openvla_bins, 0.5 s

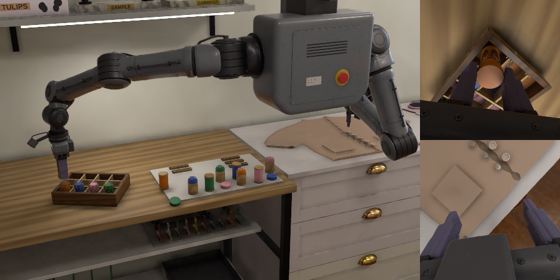R 619 -66 2056, 17 66 73, 95 8 -29, 94. L -512 115 1761, 3 94 35, -39 -31 87, 38. Camera 812, -2 -94 -35

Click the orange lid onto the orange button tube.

128 128 128 128 128 128 255 127 136 130 128 128 128 75
